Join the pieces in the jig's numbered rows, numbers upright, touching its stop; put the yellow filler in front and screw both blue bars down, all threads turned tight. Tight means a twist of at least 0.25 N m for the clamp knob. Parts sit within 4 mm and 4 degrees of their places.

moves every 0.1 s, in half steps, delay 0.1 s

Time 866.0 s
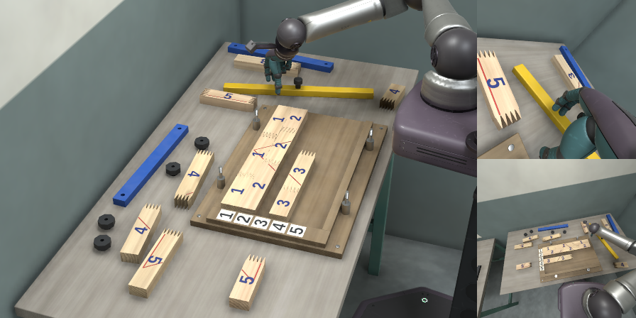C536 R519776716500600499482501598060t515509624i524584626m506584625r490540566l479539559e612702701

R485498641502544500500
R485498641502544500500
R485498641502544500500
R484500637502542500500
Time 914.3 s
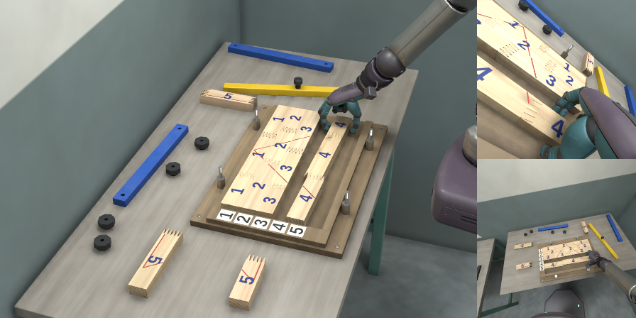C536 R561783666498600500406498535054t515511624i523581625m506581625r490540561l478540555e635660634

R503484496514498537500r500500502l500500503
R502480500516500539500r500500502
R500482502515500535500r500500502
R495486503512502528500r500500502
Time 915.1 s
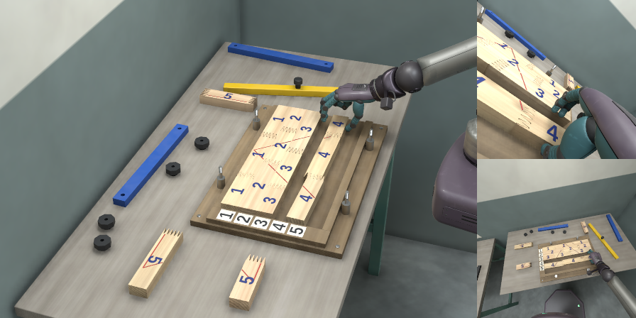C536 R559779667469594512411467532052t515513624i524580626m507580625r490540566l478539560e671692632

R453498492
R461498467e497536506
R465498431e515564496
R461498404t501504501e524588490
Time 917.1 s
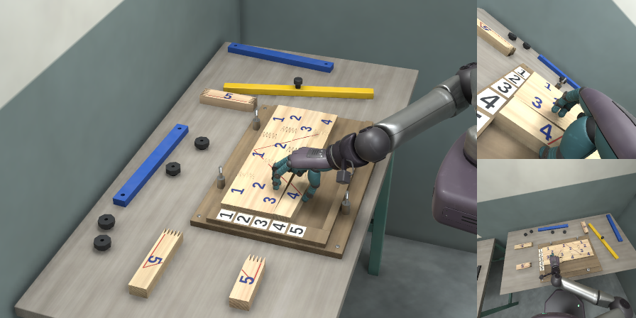C536 R523779591468594511411466532055t519510624i524580626m507580625r490540566l478539560e627734639

R482498459
Rt502517498
Rt501516498
Rt501516498
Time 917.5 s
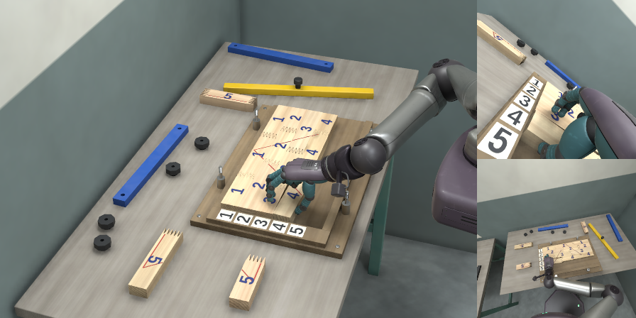C536 R521779584468594511411466532053t520513624i524580626m507580625r490540566l478539560e620733639

Rt500516498
hold
R500498500t500503501i500512500m500512500
R507496497t500491503i500523500m500524501
R514490500500500498500t500485501m500523500
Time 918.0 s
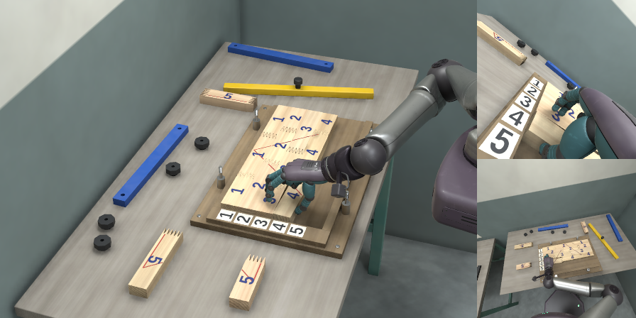C536 R521779584468594511412466532069t518510626i524594627m507593626r490540566l478539560e620733639

R519482507499500496500t499480497i500510498
R525470520498500489500t498484496i500504498e524464514
R533464536494500487500
R541468549495500483500
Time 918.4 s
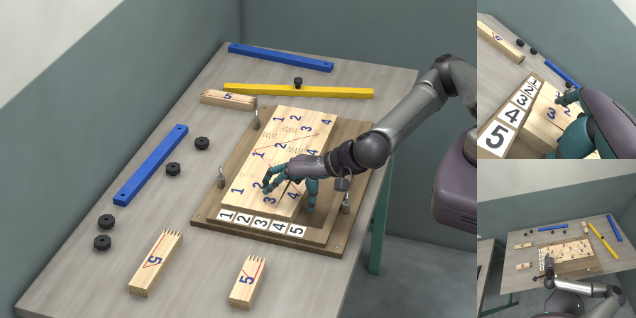C536 R523776586471595511411469532096t516491624i524601626m507606625r490540566l478539560e621730640

R547478560493500483500t499498500e575434514
R550490565495500483500
R554496567494500485500
R554498567494500485500e587432500
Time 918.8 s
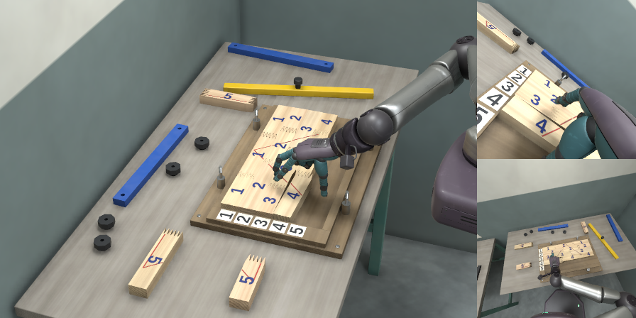C536 R531773595480598507408479533096t515488623i524602626m507606625r490540566l478539560e632720643

R554498569494500485500e584428495
R554498569494500485500e579428490
R554498569494500485500e573428488
R552502565494502485500
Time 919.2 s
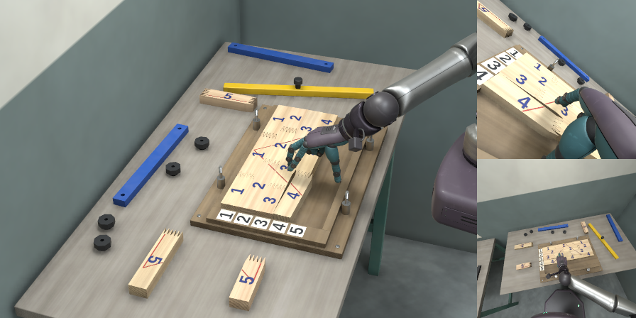C536 R540773606488599504407488533096t515488623i524602626m507606625r490540566l478539560e645709643

R549508563494502487500
R541518549496500489500
R525526532
R514528516e511510496
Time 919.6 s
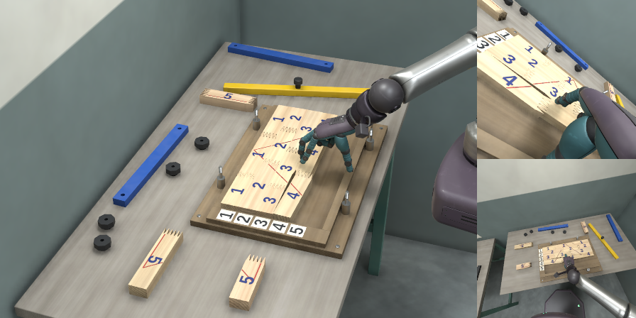C536 R548775617496600501406496534096t515488623i524602626m507606625r490540566l478539560e655697640

R505526505500500498500
R504518503
R504514503
R505508507
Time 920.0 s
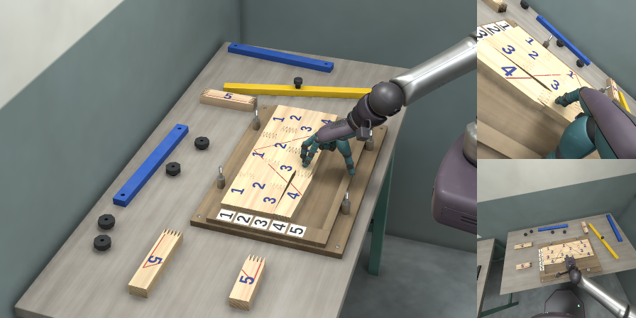C536 R548778617497600501406496534096t515488623i524602626m507606625r490540566l478539560e656700640

R506508513
R509506522m499500501
R510506526i500505498
R512506526i500506498m498499501e509486495
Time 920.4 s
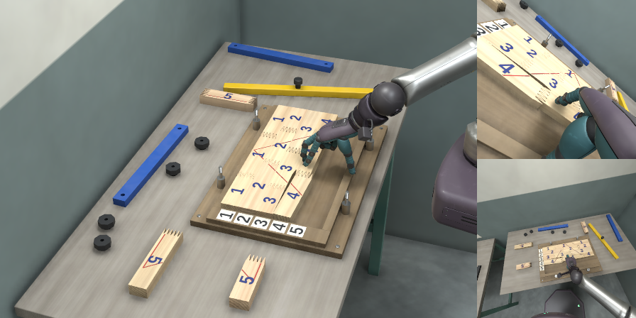C536 R549779619496600502406495533096t515488623i524602625m508608625r490540566l478539560e657700639

R510506526i500506498m497497501e511492496
R509504522e507490497
Ri500499500m497496501
R505504507i500498501m497495502
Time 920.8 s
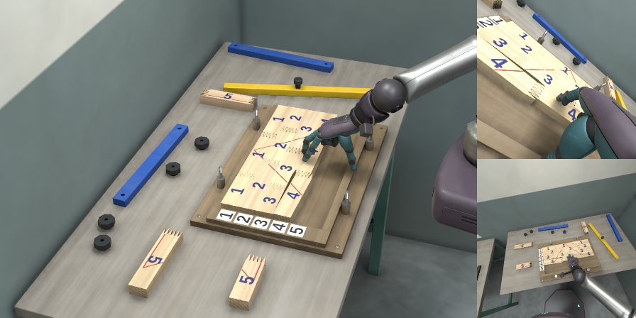C536 R550779623495600502406495533096t515488623i524607624m507609625r490540566l478539560e660698638

hold
Rm498494502
hold
R502504500t500505501i500492501m500490500
R502492498t500512501i500489501m500486500
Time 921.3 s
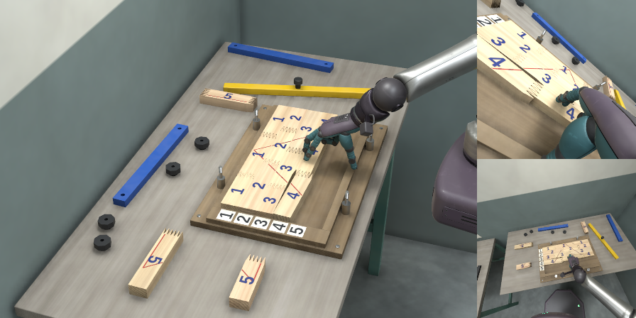C536 R551779624495600502406495533096t515488623i524606624m506608625r490540566l478539560e660697638

R501476496t500514501i500487500m501487500
R491462482500500500500t500513500i500489500m501487501
R477454468501500504500t500512500i500488500m500488500e481490505
R460466445503500509500t500506500i500495500m500488500e467524515
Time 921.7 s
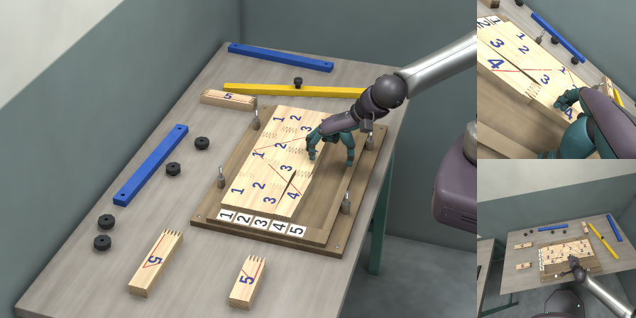C536 R550775623496600502406496534070t515505624i524588625m507592625r490540566l478539560e659693638

R447478429502500511500t500506500i500495500m500495500e448556522
R439490415504500513500t500504500i500496500m500495500e426572529
R433494412506500513500t500510500i500495500r500500499l501500499e415580527
R434496410506500515500t500502500i500499500r500500501l501500500e404584519
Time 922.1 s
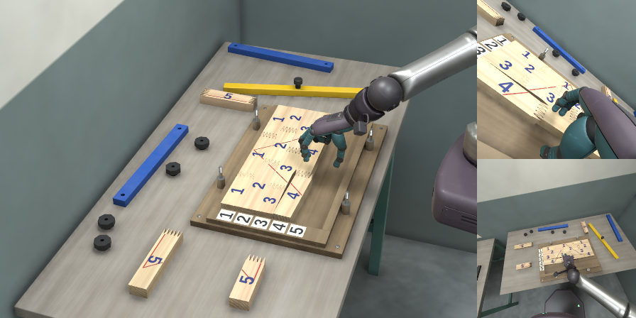C536 R543771614491600503406491534056t515512624i524582625m506583625r490540566l478539560e652700641

R434496410506500515500t501511499i500494500m500494499r500500499l500500499e393578513
R434496408506500515500t500497500i500501500m500499500r500500501l500500501e387574508
R434496408506500515500m500501500e380568501
R434496408506500515500i500503500e377564494
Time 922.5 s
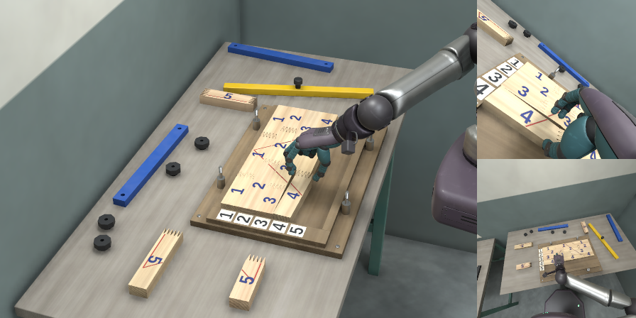C536 R532771600483598506407482533043t516519624i524577625m506578625r490540566l479539559e636712644

R435496411506500515500e377558486
R435498411506500515500e374554478
R435498411506500515500e375550470
R440506417504500513500e386546463
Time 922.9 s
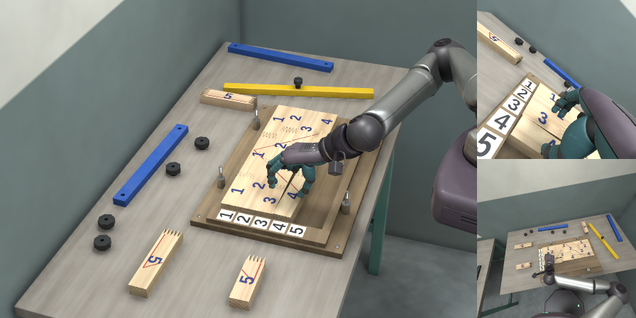C536 R520770585475597509409474533051t515513624i524580625m506580625r490540566l479539560e616722642

R449516427504500513500e405544462
R466528450e438538470
R480538470
R495536493
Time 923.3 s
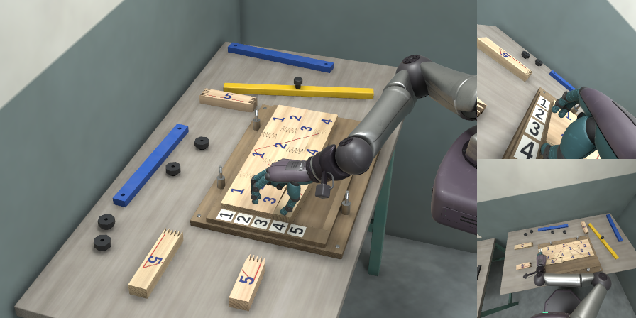C536 R511772573469594511411467532052t515513624i524580625m506580625r490540566l479539560e600729636

R505526509
R511516520
R512506528
R513502531e537492512
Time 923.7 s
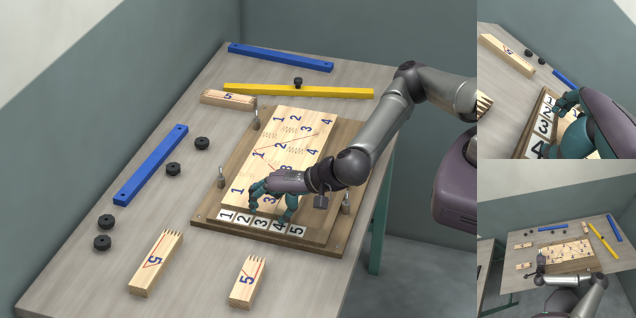C536 R511777573468594512412466532052t515513624i524580625m506580625r490540566l479539560e600731636

R513500532e539492512
R513498532
R513500531
R511500522t498500500
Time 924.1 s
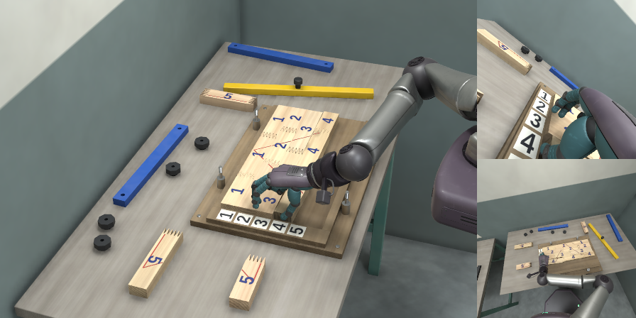C536 R512778578468594511412466532052t517513624i524580625m506580625r490540566l479539560e606730638

hold
Rt497500500
R502498500
hold
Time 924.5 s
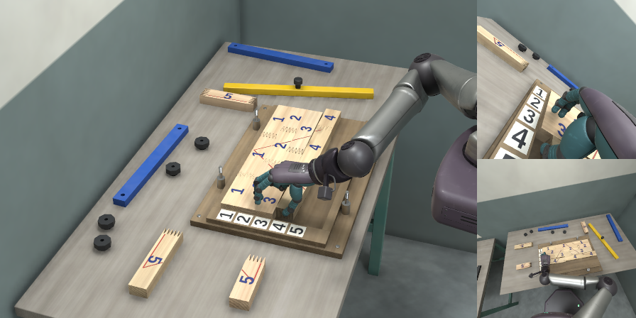C536 R513778581468594511412466532052t515513625i524580625m506580625r490540566l479539560e609728639

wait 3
R502500500
hold
hold
R504484499
R506470499t498500499
R512460512e517480509
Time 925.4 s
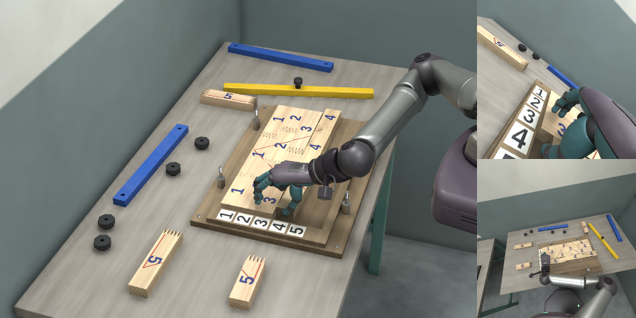C536 R513778581468594511411466532052t515513625i524580625m506580625r490540566l479539560e609728639

R523464530
R539476561t501500500
R553488586e618456521
R564496608e645450515
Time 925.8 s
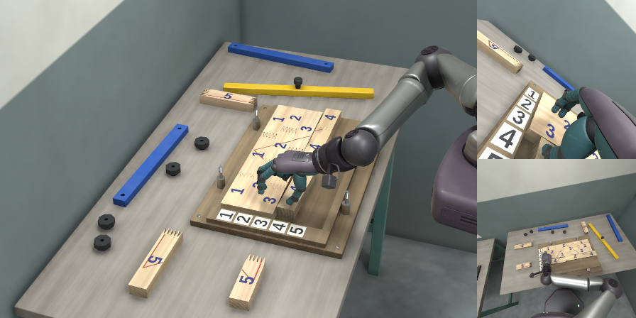C536 R516772585468594511411466532052t513513624i524580625m506580625r490540566l479539560e614724641

R568498616e657446505
R570500619e653438494
R570500619e647438483
R568502618
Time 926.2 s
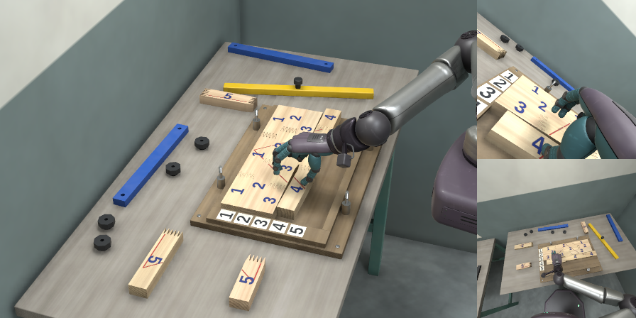C536 R526772603468594511411466532052t514513624i524580625m506580625r490540566l479539560e638715643

R565504614
R552518593
R535532571
R512540536e524526490
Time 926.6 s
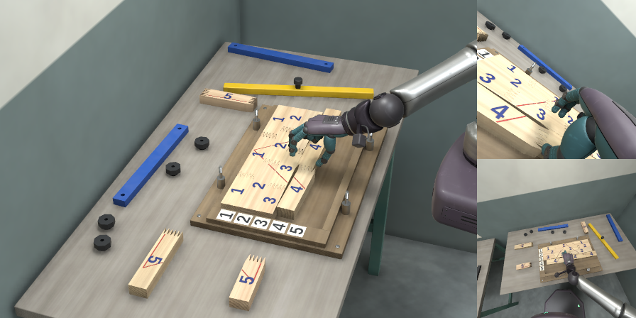C536 R536773622468594511412466532052t514513624i524580625m506580625r490540566l479539560e657705639

R494536513
R483524493
R480512485
R483502479
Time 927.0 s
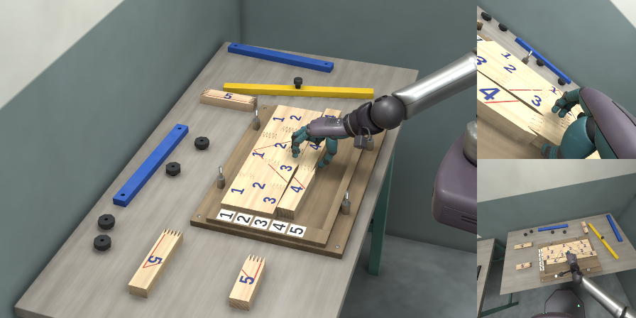C536 R537779626468594511411466532052t514513624i524580625m506580625r490540566l479539560e659709638

R487498478
R490498476t501500501
R492498476
R490500474
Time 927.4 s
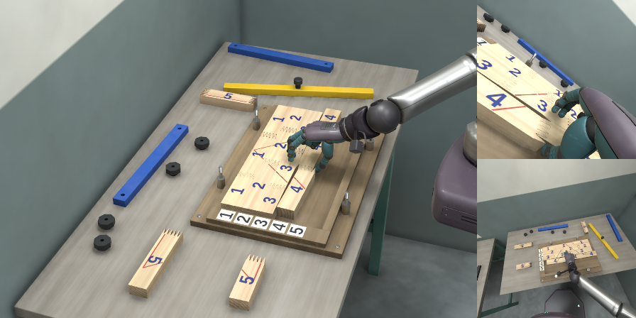C536 R535779623468594511411466532053t514512624i524580625m506580625r490540566l479539560e655712640

R490500474t502502500
R492500474
R493498479t502503500e490518500
R495498483e494520499
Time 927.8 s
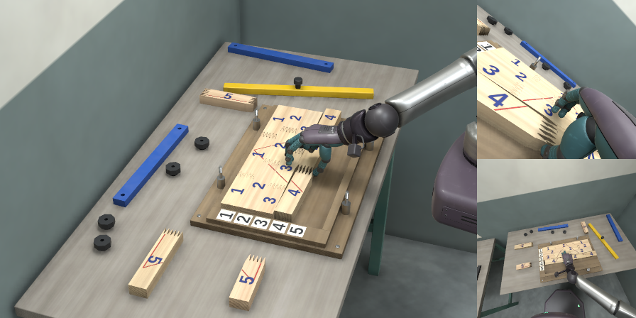C536 R533779619468594511411466532053t515512625i524580625m506580625r490540566l479539560e653713640

Re496512499
hold
hold
Rt501503499
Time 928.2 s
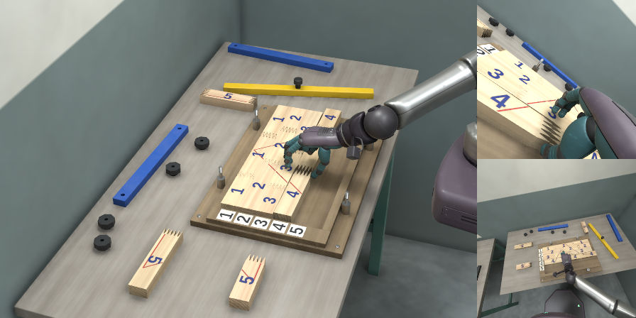C536 R533779617468594511411466532053t515512625i524580625m506580625r490540566l479539560e652715640

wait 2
R513498508t500503500
R527498521
R543498549
R552498577t499500500e569458477
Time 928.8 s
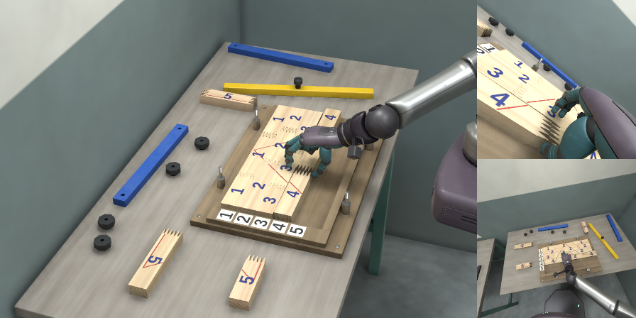C536 R535779619468594511411466532050t516515624i524580625m506580625r490540566l479539560e656713639

R556498606t499499500e569444475
R555498622t499498500
R554498630
R551500634
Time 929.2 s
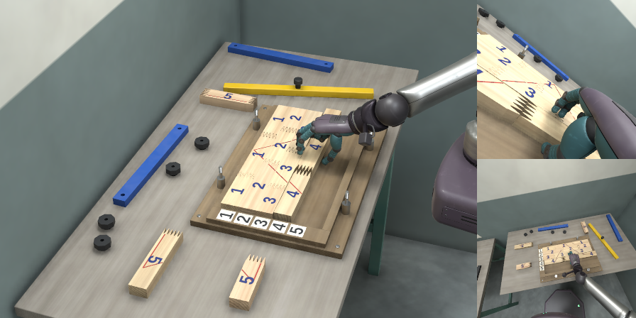C536 R542779633468594511411466532051t515514624i524580625m506580625r490540566l479539560e664706636

R551500636
R553500636
R553498636
R553498634
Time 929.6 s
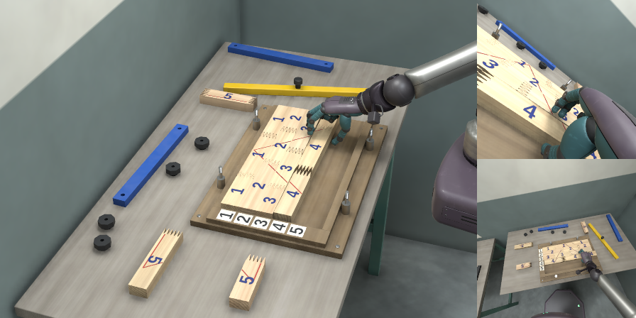C536 R551779658468594511411466532051t515514624i524580625m506580625r490540566l479539560e668694634

R551498634
R548498629
R536498613
R519498592e467492515
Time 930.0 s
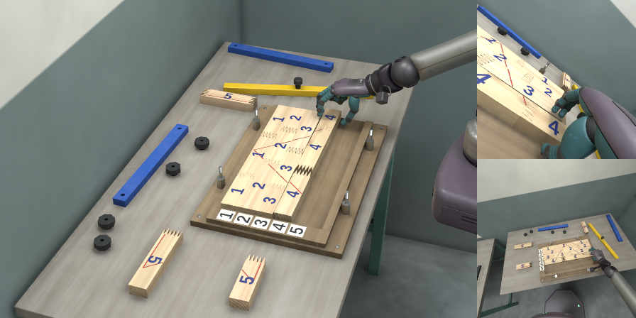C536 R558779677468594511411466532051t515514624i524580625m506580625r490540566l479539560e667691634

R491500565
R467500541
R457500515
R462500498
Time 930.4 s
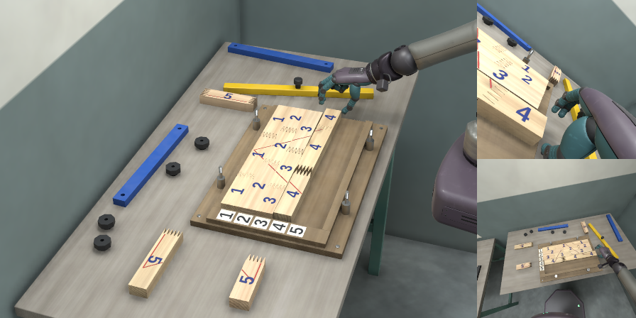C536 R559779690468594511411466532051t515514624i524580625m506580625r490540566l479539560e660690637

R474500484
R483498479
R488498476
R490498476
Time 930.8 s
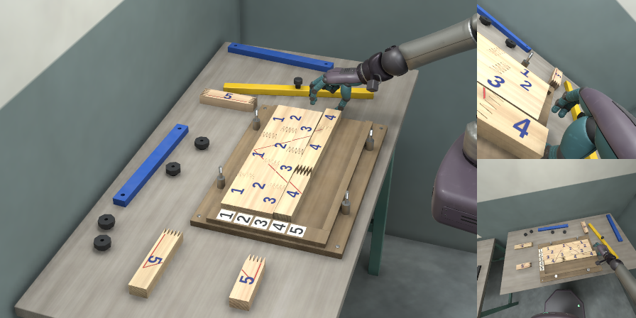C536 R554780690468594511411466532052t515513624i524580625m506580625r490540566l479539560e657691638

R488498474
R490498476t502500501
R490498476
R492498476
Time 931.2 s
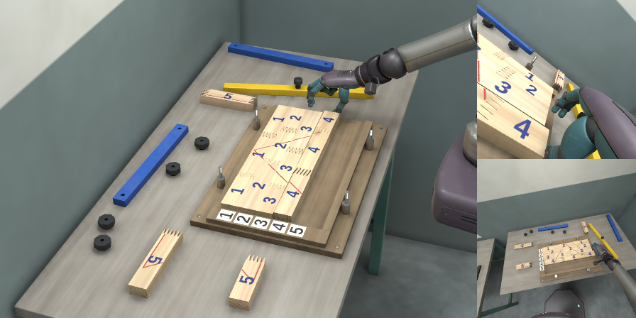C536 R552780686468594511411466532052t514513624i524580625m506580625r490540566l479539560e657691638

R493498483t502500500
hold
hold
hold
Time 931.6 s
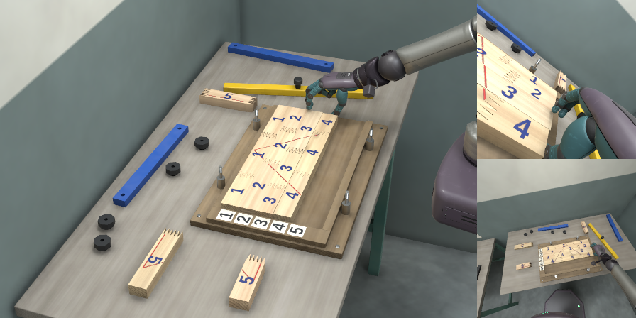C536 R551780684468594511411466532052t514513625i524580625m506580625r490540566l479539560e658691638

hold
R503496505t502496500i500504500m500504500
R506494511t503495500
R506480513t503495500
R505466507t500498500
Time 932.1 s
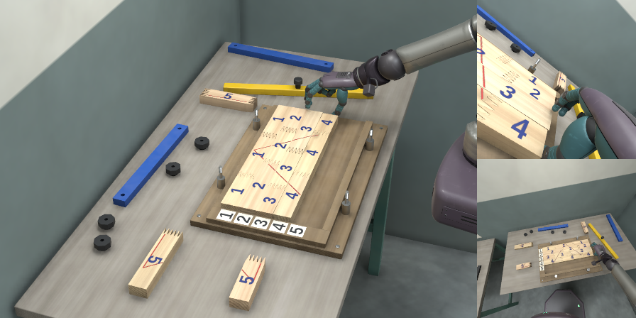C536 R551779685468594511411466532059t516509625i524584625m506583625r490540566l479539560e658691638

R498452489t498500500m500501500
R491450470t498501500
R480462436498500498500
R468478408499500494500
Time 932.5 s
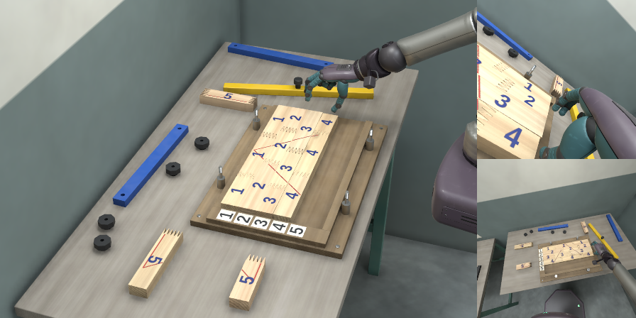C536 R550772683468594511411466532060t515509625i524584625m506584625r490540566l479539560e657685637

R458490382497500491500
R453496367497500491500
R452496360497500491500e471480505
R452498359497498491500e464488508
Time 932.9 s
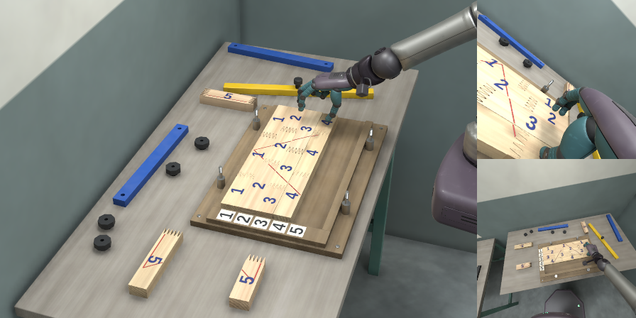C536 R544771665472596510410470533060t515509625i524584625m506584625r490540567l479539560e655680637

R452498359497498491500
R452498359497498491500
R450498356497498491500
R452498359497500491500e420496517
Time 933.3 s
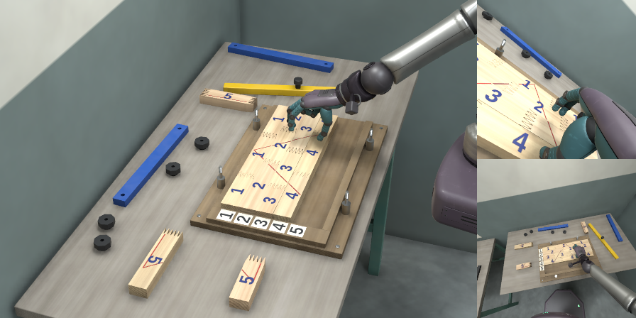C536 R536771642477597508409475532060t515509625i524584625m506584625r490540566l479539560e649678638

R452498359497500491500e406502515
R452498359497498491500e400508514
R452498359495498491500e385508508
R452498359495498491500e378512504
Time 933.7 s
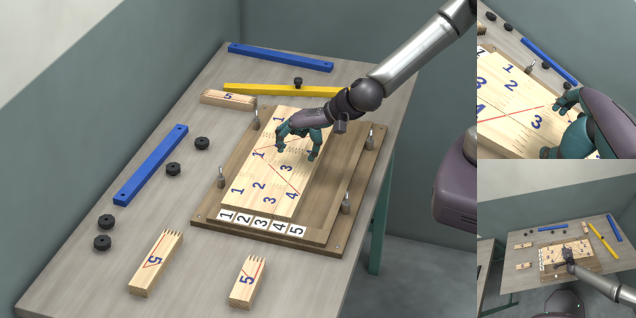C536 R528771620481598507408480532060t515509625i524584625m506584625r490540567l479539560e635678641

R452498359497500491500e365514496
R452498359497498491500e360516487
R452500359497498491500e354518476
R452498359497498491500e355520468
